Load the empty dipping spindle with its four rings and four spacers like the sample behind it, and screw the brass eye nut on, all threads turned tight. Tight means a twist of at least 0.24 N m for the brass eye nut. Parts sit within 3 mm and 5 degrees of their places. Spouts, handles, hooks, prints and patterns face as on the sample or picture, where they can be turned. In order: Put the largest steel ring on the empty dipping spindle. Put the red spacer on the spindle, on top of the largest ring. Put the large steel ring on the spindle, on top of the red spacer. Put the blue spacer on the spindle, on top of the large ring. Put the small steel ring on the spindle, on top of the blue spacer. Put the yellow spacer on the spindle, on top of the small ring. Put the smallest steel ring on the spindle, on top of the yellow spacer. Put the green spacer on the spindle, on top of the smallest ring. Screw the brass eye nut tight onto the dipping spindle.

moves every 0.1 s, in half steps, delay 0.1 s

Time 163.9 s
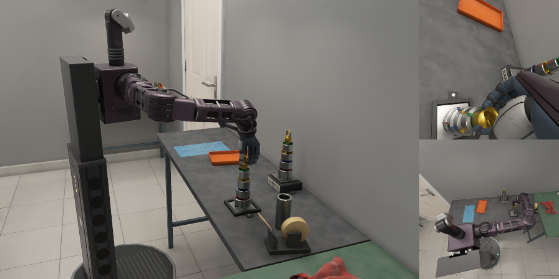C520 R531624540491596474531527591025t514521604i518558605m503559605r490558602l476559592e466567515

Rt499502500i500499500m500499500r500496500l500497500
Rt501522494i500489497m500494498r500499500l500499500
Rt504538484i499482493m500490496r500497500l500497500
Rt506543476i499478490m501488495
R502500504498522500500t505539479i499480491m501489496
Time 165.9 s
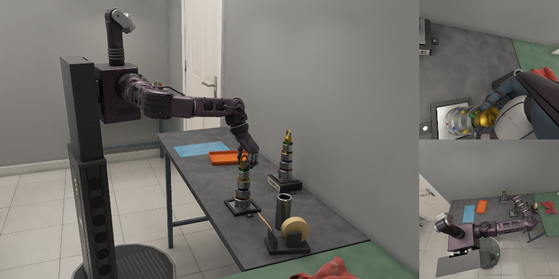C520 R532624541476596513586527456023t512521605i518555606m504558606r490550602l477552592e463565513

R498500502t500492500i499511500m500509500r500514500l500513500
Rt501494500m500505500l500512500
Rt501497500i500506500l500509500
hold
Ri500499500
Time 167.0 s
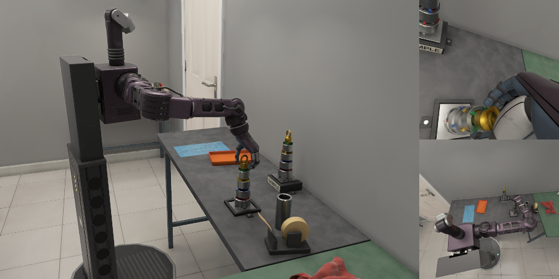C520 R532624541473596506594528479037t512514605i517564606m504564606r490564602l477566592e461565513

R498496506500392500500
R496498504500390500500
R496500504500390500500t500504500i500495500m500496500r500497500l500498500
R496500504500390498500t500505500i500494500m500494500r500495500l500490500
R496502504500390498500t500505500i500494500m500494500
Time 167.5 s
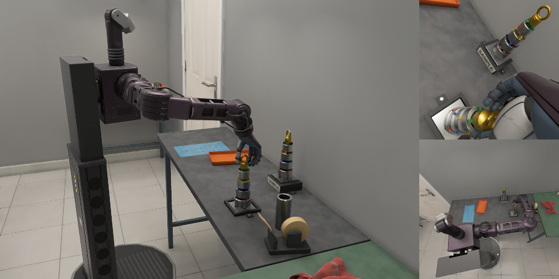C520 R531623541479596481569528567035t512515605i517563606m504563606r490564602l477566592e463566513

R496504502500404500500t500505500i500494500m500494500r500495500l500496500
R498504502498426500500t500505500r500495500l500498500
R498502502498456500500t500504499i500497499m500499499r500492500l500495500
Rt501516495i500492497m500497498
Rt502529489i500486495m500494497
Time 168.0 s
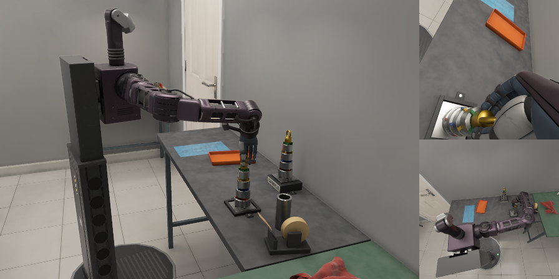C520 R531624541498596473505527596023t513520605i517555606m504555606r490555602l477556592e469568516

R500500502500500500500t503533485i499484494m500492497
Rt503533485i499483494m500491497
Rt502530487i499484494
R500500504500502500500t502526489i500485495m501492497
R502500504498522500500t501522491i500488496m501493497
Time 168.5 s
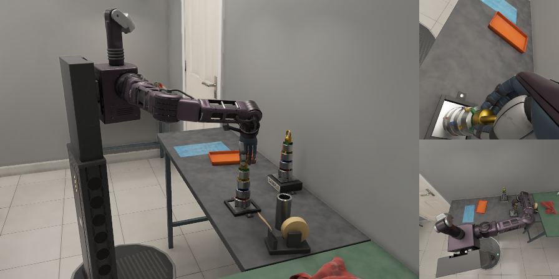C520 R531624540499596473504527596019t513523604i518554605m503555605r490551602l477553592e469568517

R502500504498548500500t500518494i499491497m501495498
R502500504498576500500t500514496i499493498m501496499e477500484
R504500504500594500500t501513496
R504500502500600500500i499494498m500496499
R504500502500602500500t503514496
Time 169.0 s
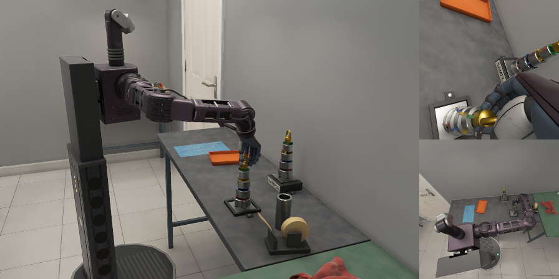C520 R531624541483596478558527577020t511522604i518554605m504556605r490551602l477553592e464567514

R504500502500604500500t504519494i499491497m500494498
R502500500500604500500t504523492i499489497m501493498
R502500500500602500500t504524491i499488496m501493497
R500500500500602500500t504526491i499486496m501490497r500498500l500498500e508504503
R500500500500584502500t504525491
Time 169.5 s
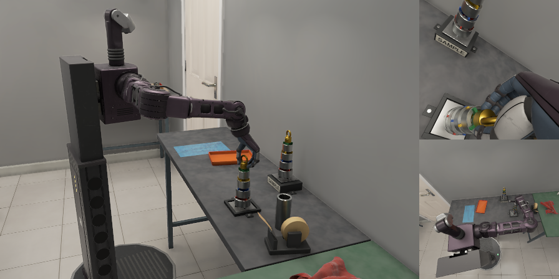C520 R531624541473596500596527499020t511523604i517554605m503556605r490551602l477552592e460564512

R500500502500560502500t504521493i500487496m501491497
R500500502500532502500t502509498i500495499m500496499r500501500l500501500
Rt500499500i500501500m500501500r500502500l500502500
Rt500497500i499503500m500503500r500504500l500505500
Rt500496500i499505500m500505500r500506500l500506500
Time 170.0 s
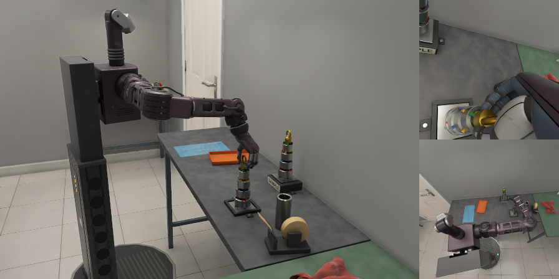C520 R532624541475596511589527464022t511522604i518556605m503557605r490551602l477552592e462565513

Rt501492500i500508500m500508500r500510500l499513500
R498500502500502500500t501494500m500505500r500511500l500510500
Rl501508499
Rt501499500
Rl500501500
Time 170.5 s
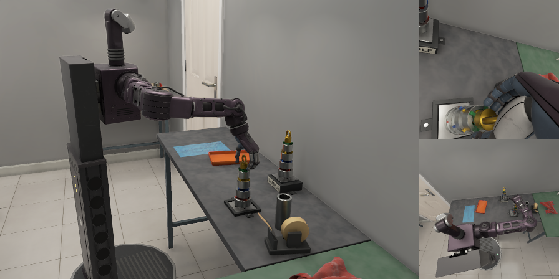C520 R532624541475596511589528463037t512515604i517564605m503564605r490564602l477566592e462565513

R500498502500498500500
R500498502500486500500
R500496504500468500500
R498494506500436500500
R498494506500406500500
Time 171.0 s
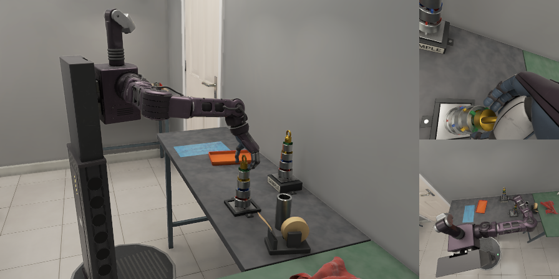C520 R532624541473596506594528479037t512514604i517564605m503564605r490564602l477566592e462565513

R498496504500390500500
R496498504500388500500t500504500i500496500m500496500r500497500l500497500e504510500
R496500506500386498500t500510500i500495500m500495500r500495500l500490500
R496502504500386498500t500505500i500495500m500495500
R496504504498402500500t500504500i500494500m500494500r500495500l500495500
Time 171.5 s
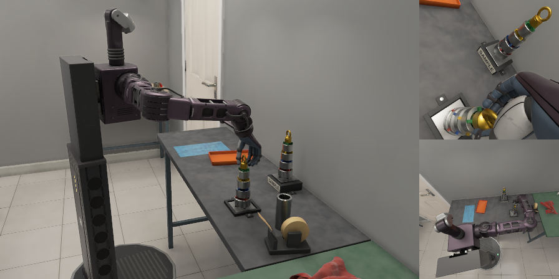C520 R531623541480596481568527568028t512520604i517560605m503560605r490561602l476560592e462566513

R498504502500424500500t500498500i500494500m500494500r500495500l500498500
R498502502500454500500t501508498i500496499m500499499r500495500l500498500
Rt502523493i500491497m500497498
Rt504536484i500484493m501493496
R500500504t505539479i499481491m501491496
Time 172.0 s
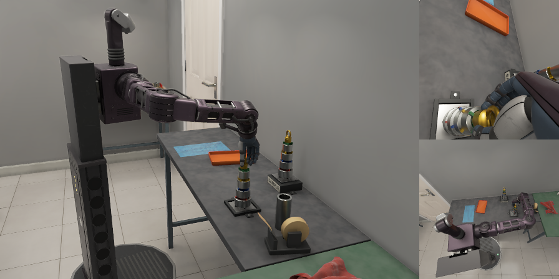C520 R531624540491596474530527591020t513523604i518555605m503556605r490554602l476555592e466567515

Ri499480492m501490496
R501500506498522500500t504535481i499481492
R504500504498550500500t503533483i500482493
R504500504500576500500t503529486i499484494m500491496
R504500504500592500500t502526489i499487495m500492497
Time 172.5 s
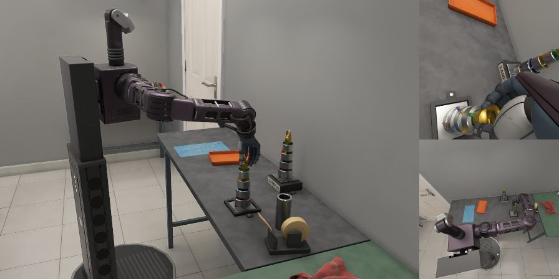C520 R531624540486596477551527582019t513524604i518555604m504557605r490554602l476555592e465566514

R504500502498600502500t502522491i499489496m500493497e479496490
R504500502498602500500t502521492i499490497m500494498
R504500502500604500500t503520493
R504500500500604500500t503522492i499489497m501493498
R504500498500604500500t503523491i499488496m501492497
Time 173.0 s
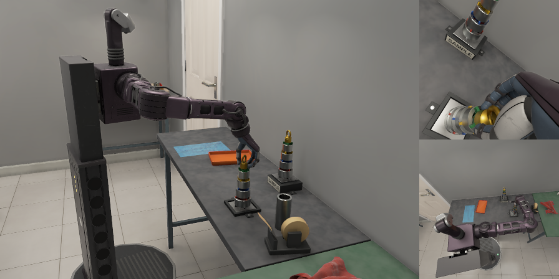C520 R531624541472596498596528509019t513525604i518555604m503557604r490554602l476555592e460565512

R502500498500600500500t503525489i499487495m501491497
R500498498500582500500t503528488i499485495m501488497r500498500l501499500
R500498500498558500500t503525490i499486496m500490497r500497500l500497500
R498500500500534500500t501511497i500494499m500496499r500499500l500499500
Rt500499500i500501500m500501500r500502500l500502500
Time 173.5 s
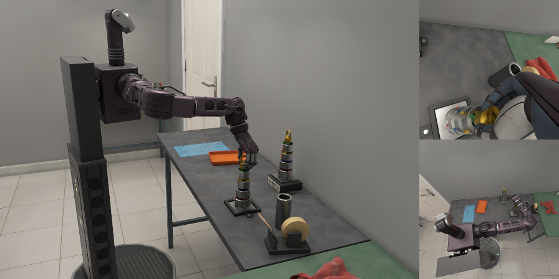C520 R532624541478596516578527444018t513525604i518554605m503557605r490552602l477553592e464565514

Rt500497500i500503500m500503500r500505500l500505500
Rt500496500i500505500m500505500r500507500l500507500
Rt500491500i500508500m500508500r500510500l500511500
Ri500508500m500504500
R500498504t500495500i500505500
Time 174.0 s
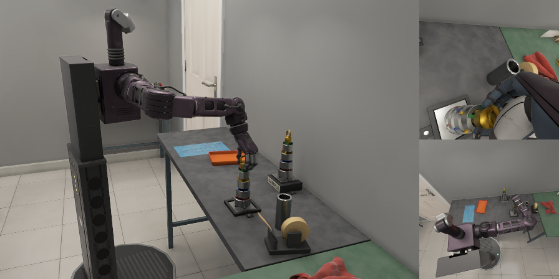C520 R532624541478596517576527442033t513517604i518561605m503564605r490562602l476564592e464565514

hold
R502494504500486500500
R503486506500468500500e496504498
R501484510500442500500e490506495
R499484512500418500500
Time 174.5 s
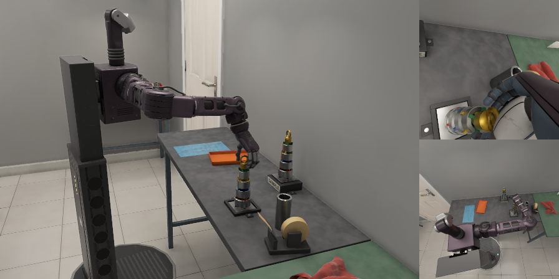C520 R532623541476596513585528455038t513514604i518564605m503564605r490564602l477567592e463565514

R495486512500406500500
R493488511500402500500
R491490509500402500500
R490494505500404500500
R490496501500404498500
